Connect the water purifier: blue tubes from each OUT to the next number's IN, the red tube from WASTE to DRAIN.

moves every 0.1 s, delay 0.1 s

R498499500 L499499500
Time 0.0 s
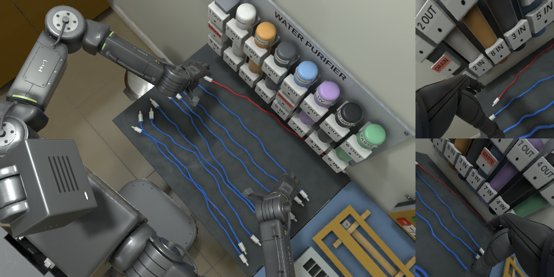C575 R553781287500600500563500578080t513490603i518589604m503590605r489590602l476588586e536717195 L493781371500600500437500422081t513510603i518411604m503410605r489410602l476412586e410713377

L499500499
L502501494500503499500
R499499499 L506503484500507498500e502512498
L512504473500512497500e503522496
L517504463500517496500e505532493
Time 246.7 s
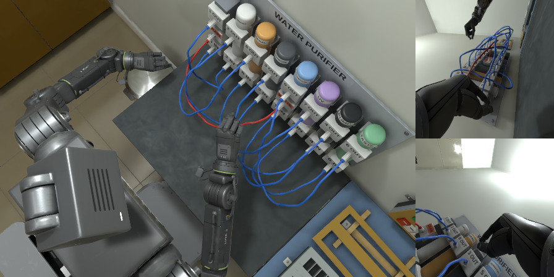C575 R517740325538531587479411541000t513534604i514546605m506536562r492534555l482533550e498767206 L464800395582549530442568546000t513468605i514454605m505463562r492466555l482468550e384755340

R508528442497504499500i500502501r500500501 L481492462498494497500
R509529442497504499500l500500501 L482491461498494497500
R509529442497504498500e458473457 L482491461498494496500
R509529443497504498500 L483491461499494496500e479497456
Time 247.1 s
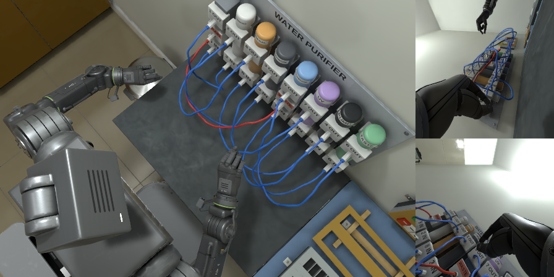C575 R519749304543533584480413545000t513532605i514547605m506536563r492534555l482533550e485760186 L457797382580548536441571539000t513468605i514453605m505463562r492466555l482468550e372754327

R509528446497504498500 L484492464499495497500e482496458
R508525451497504499500 L485493468499495497500
R507522459 L488494473499496498500
R506518466498503500500 L490495478499496498500
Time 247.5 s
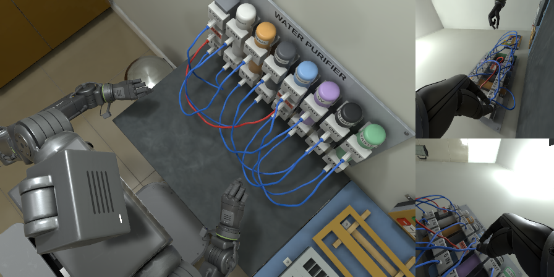C575 R522760283548536580480415549000t513532605i514547605m506536563r492534555l482533550e470748173 L450794368579545541441574533000t513468605i514453605m505463562r492466555l482468550e363752309

R505514474 L493496483
R504511481499502500500 L495497488499498499500
L497499493
R502503496
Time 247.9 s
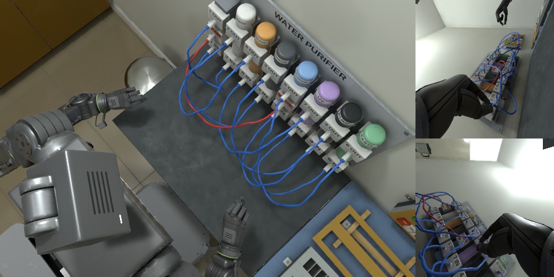C575 R524764274549537579481416551000t513532605i514547605m506536563r492534555l482533550e467745171 L447793362578545543441575531000t513468605i514453605m505463562r492466555l482468550e361750304

hold
hold
R500500500
hold
hold
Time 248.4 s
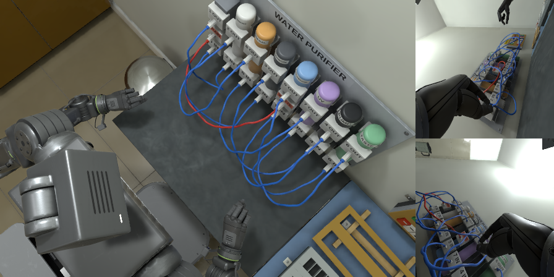C575 R524765273550537579481416551000t513532605i514547605m506536563r492534555l482533550e466745171 L447793362578544543441575530000t513468605i514453605m505463562r492466555l482468550e361750303

R501500501 L501500501
R501501502
L501501501
hold
hold
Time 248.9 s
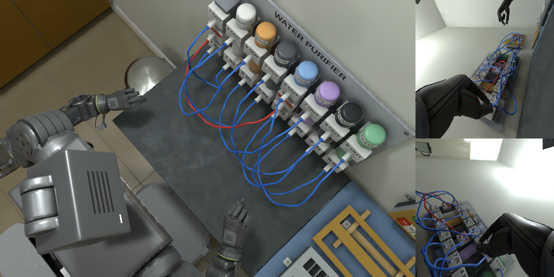C575 R524765274550537579481416551000t513532605i514547605m506536563r492534555l482533550e466745171 L447793362578544543441575530000t513468605i514453605m505463562r492466555l482468550e361750304

hold
R499495496t500497500i499503500 L496495499t500502500i500497500
R498490491t500492500i499509500 L491490498t500508500i499492500
R496487488t500487500i499513500 L488486497t500513500i499487500
R496486487 L487486497t500512500i499489500
